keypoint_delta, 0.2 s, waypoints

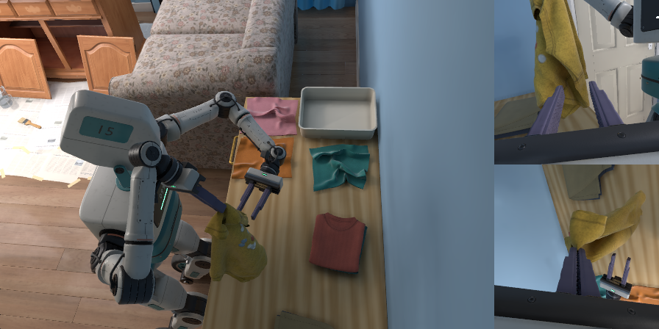R -188 992 613, 55 83 -9, -70 52 49, 3. L -147 1272 756, -44 0 -90, -90 0 44, 45. Base. Camera 1493, -9 79 60, 99 11 0

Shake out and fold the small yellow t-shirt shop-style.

R500500500497502502503497498 L507510475484500514478500504 B500500500
